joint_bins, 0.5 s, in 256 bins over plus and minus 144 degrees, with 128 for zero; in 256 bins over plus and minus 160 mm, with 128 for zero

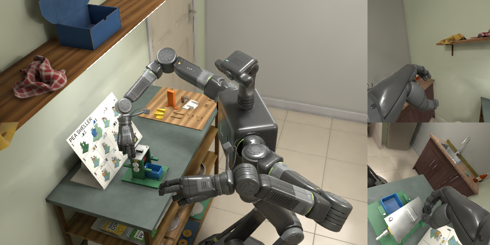R joints -67 137 48 92 146 -46 -72, 462 -175 166, 0 -1 -100, 4 100 -1, 18, tips 16 30 124, 23 63 124, 6 64 124, -10 40 65, -21 39 59. L joints 84 118 -48 123 -70 41 -141, 335 420 507, 61 -45 -66, -80 -35 -50, 61, tips 15 -8 124, 24 -85 125, 6 -85 125, -10 -40 66, -21 -39 59. Torso joints 368. Base. Camera 405 1268 1382, -11 -80 -59, -99 16 -3

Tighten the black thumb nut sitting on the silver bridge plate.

140 132 111 139 127 152 153 4 127 130 127 128 127 128 128 127 128 128 128 125 128 129 125 128 128 128 128 128 128 128 164 128 128 128 128 128 128 128 128 128 128 128 128 128 128 128 128 128 128 128
